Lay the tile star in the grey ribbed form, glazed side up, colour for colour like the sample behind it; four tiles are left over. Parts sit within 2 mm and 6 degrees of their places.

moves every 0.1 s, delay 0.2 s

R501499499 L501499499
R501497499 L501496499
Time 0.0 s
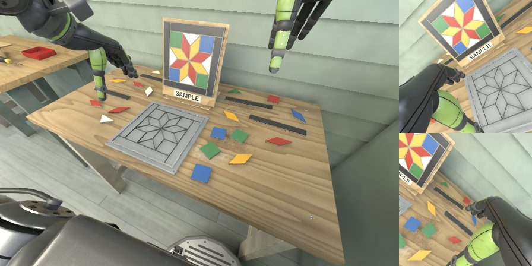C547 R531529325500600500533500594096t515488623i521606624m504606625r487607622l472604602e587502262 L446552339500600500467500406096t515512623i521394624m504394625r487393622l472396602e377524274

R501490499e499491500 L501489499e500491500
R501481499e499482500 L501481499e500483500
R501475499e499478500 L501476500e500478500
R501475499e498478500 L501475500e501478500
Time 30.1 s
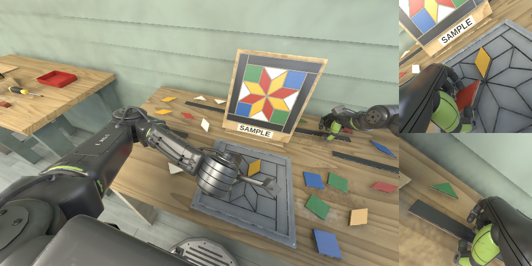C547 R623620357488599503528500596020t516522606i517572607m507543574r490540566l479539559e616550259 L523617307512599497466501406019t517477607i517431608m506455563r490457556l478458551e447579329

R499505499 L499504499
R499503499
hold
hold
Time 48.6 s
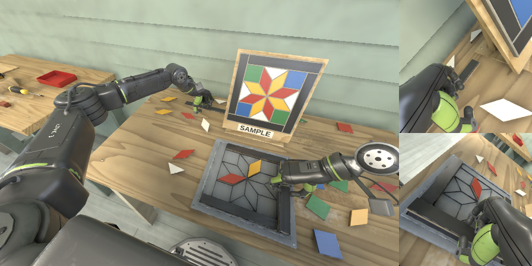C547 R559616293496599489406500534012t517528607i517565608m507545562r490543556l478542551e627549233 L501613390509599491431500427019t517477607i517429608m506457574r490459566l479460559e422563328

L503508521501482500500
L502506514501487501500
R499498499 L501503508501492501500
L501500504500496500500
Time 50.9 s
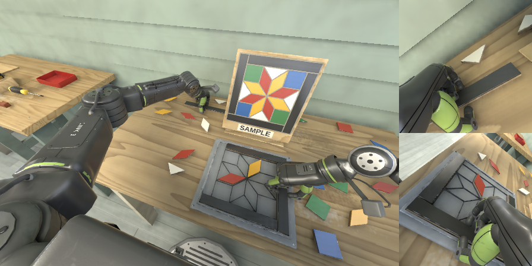C547 R559619294496599489406500533013t517527607i517565608m507545562r490543556l478542551e627551235 L503623404512599496465500406019t517477607i517429608m506457574r490459566l479460559e434565330

Li500499500
hold
R498501499
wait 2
Rt500503499i501497499 L498497501
Rt500500501i500499500 L497495502t500495500i500505500
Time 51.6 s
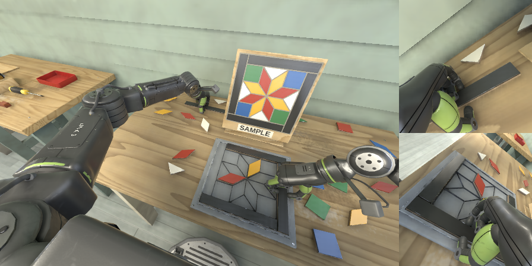C547 R559620294496599489406500533013t517527607i518564607m507545562r490543556l478542551e627551235 L503623404512599496465500406019t517477606i517429608m506457574r490459566l479460559e435566331

Rt500498500i500502500 L498495501
Rt499497500i499503500 L499497500i501505500
Li501505500
Li501505500
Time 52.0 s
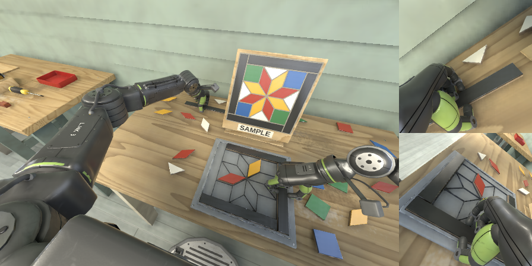C547 R559620294496599489406500533014t518526607i518565607m507545562r490543556l478542551e627551235 L503622404511599496466500406014t517473607i517432608m506457574r490459566l479460559e435565331

Lt500503500i500501500
Lt500500499i500502499m500500499r500500499
Rt500499501 Lt500497498i500503497m500500497r500500497l500500498
Lt501495498i501505497
Lm500500497r500500497l501500497
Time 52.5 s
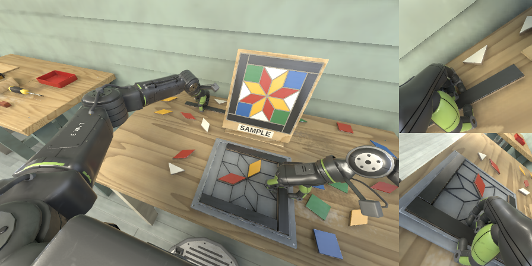C547 R559620294496599489406500533017t517524607i517567607m507545562r490543556l478542551e627551235 L503622405512599496466500406013t517475607i518435608m506457574r490459566l479460559e435565331

L499498499t500495499i501507498m500500497r500500497
R501500499 L499495499m500500497l501499498
R502500498 L499492499t500495498i501508497m500500497r500500497l500500498
R503500498t500499501 L500487500m500500497l500500498e501492501
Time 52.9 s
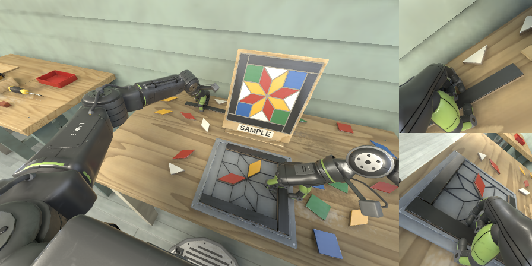C547 R559620294496599489406500533017t517524607i517567607m507545562r490543556l478542551e627551235 L503622404512599496465500406011t518473606i518435608m506457570r490459563l479460556e435565331

R503500498 L499484498e499490501
R501499498t500498501 L492484490m500500497r500499497l500499498
R498497499 L484486481
R498492499 L475485471500501500500
